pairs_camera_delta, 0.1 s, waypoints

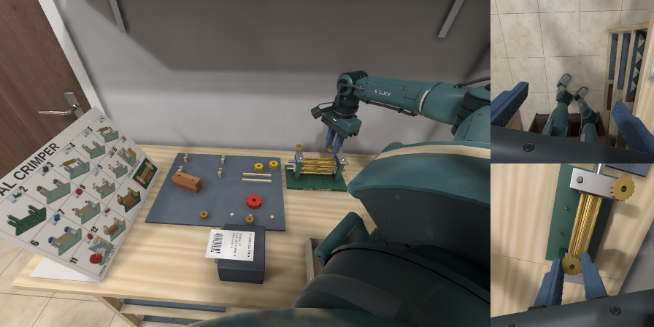R 283 -53 719, 0 76 65, -38 -60 70, 23. L -466 256 144, 0 75 66, 32 -62 71, 110. Base. Head -42 41. Camera 586, 0 -75 -66

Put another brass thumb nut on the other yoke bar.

R: position x=+36 y=-31 z=+14 rotation rx=+0.5 ry=-22.3 rz=-19.4 grip=-23 | L: position x=+0 y=+0 z=+0 rotation rx=-0.1 ry=+0.6 rz=+0.4 | base forward=+0 left=+0 turn_left=+0.0 | head pan=+0.2 tilt=-0.1
